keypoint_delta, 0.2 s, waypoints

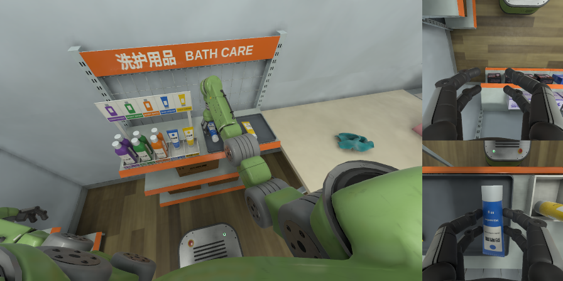R 11 595 506, 4 99 -14, -97 0 -24, 31, tips 18 -23 146, 18 24 146, -18 26 146, -18 -26 146. L -634 593 47, 0 100 0, 21 0 -98, 42, tips 19 29 146, 18 -29 147, -18 -29 146, -18 29 147. Base. Camera 669, 0 80 59, 100 0 0

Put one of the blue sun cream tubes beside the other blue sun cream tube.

R482492397483494578509498594t500507498i500489497m500489497r500511497 L500500500501499495500500504t500500500i500499500m500500500r500500500 B500500500
